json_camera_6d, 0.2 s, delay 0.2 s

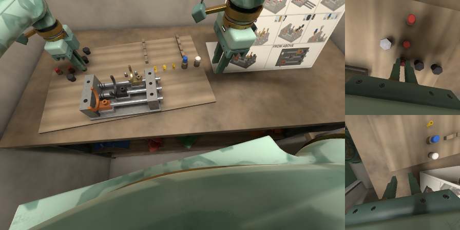R 138 -153 380, -1 40 91, -15 -91 40, 30. L -365 -199 501, 0 40 91, -14 -91 40, 13. Base. Camera 1253, 0 -41 -91
{"right": {"position": [0.138, -0.153, 0.380], "rotation": [-0.989, 0.131, -0.066, -0.146, -0.905, 0.399], "gripper": 0.030}, "left": {"position": [-0.365, -0.199, 0.501], "rotation": [-0.990, 0.129, -0.056, -0.140, -0.906, 0.400], "gripper": 0.013}, "base": [0.000, 0.000, 0.000]}

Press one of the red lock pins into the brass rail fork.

{"right": {"position": [0.138, -0.153, 0.380], "rotation": [-0.989, 0.130, -0.065, -0.146, -0.906, 0.398], "gripper": 0.030}, "left": {"position": [-0.356, -0.212, 0.465], "rotation": [-0.990, 0.129, -0.056, -0.140, -0.905, 0.401], "gripper": 0.000}, "base": [0.000, 0.000, 0.000]}
